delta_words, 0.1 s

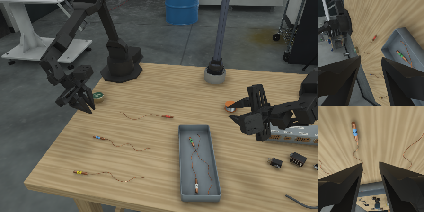R -257 515 641, 52 84 -13, 27 -1 96, 21. L 198 469 546, -61 49 63, 19 86 -48, 26. Camera 629, -2 62 78, 100 4 0

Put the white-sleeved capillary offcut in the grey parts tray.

R right 1 up 16 away 28 tipaway 0 close 1 L right 0 close 1
